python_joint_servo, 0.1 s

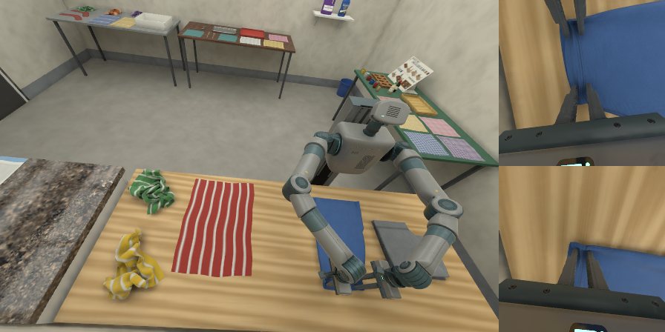R joints 99 33 -102 69 -74 81 -55, 743 -244 819, 1 14 -99, -100 1 -1, 20. L joints 100 -3 -109 48 120 -71 -44, 743 -110 820, 1 -25 -97, -100 0 -1, 19. Torso joints 532. Base. Camera 885 -700 1752, -63 5 -77, -5 99 11
right.servo_j([1.723, 0.578, -1.783, 1.212, -1.296, 1.405, -0.964])
right.gripper.move(0.020)
left.servo_j([1.741, -0.057, -1.910, 0.842, 2.097, -1.239, -0.770])
left.gripper.move(0.019)
torso.move(0.532)
base.move(0.000, 0.000, 0.000)

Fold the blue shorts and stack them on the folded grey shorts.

right.servo_j([1.720, 0.586, -1.785, 1.226, -1.299, 1.399, -0.959])
right.gripper.move(0.014)
left.servo_j([1.740, -0.057, -1.913, 0.855, 2.093, -1.241, -0.767])
left.gripper.move(0.013)
